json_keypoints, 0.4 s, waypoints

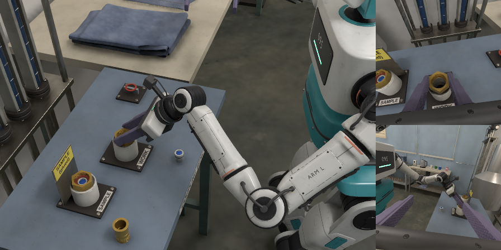R 408 -255 287, 8 98 -20, 100 -8 0, 128. L 638 73 87, 70 -21 -68, -28 -96 0, 47. Camera 427 898 940, 3 -71 -70, -100 -4 -1
{"right": {"points": [398.5, -372.4, 311.7, 334.2, -249.3, 287.1, 481.7, -261.2, 287.5]}, "left": {"points": [553.3, 97.6, 168.6, 628.2, 40.7, 86.9, 647.2, 105.2, 87.0]}}

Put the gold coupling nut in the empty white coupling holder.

{"right": {"points": [398.4, -372.4, 311.8, 334.1, -249.4, 287.2, 481.6, -261.2, 287.6]}, "left": {"points": [552.8, 97.6, 168.5, 625.6, 33.4, 86.8, 648.8, 112.4, 86.9]}}
